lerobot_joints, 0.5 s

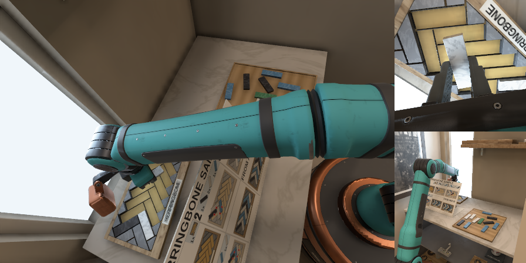R joints -6 25 83 0 72 -41, 883 89 78, 0 -1 -100, -74 67 0, 24. Base. Camera 623 198 649, 22 -43 -88, -97 -21 -14
{"j1.pos": -6.3, "j2.pos": 24.5, "j3.pos": 83.3, "j4.pos": -0.4, "j5.pos": 72.1, "j6.pos": -41.5, "grip.pos": 22, "forward.pos": 0.0, "left.pos": 0.0, "turn_left.pos": 0.0}

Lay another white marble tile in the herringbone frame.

{"j1.pos": -12.9, "j2.pos": 30.7, "j3.pos": 74.9, "j4.pos": -0.1, "j5.pos": 73.9, "j6.pos": -28.2, "grip.pos": 0, "forward.pos": 0.0, "left.pos": 0.0, "turn_left.pos": 0.0}
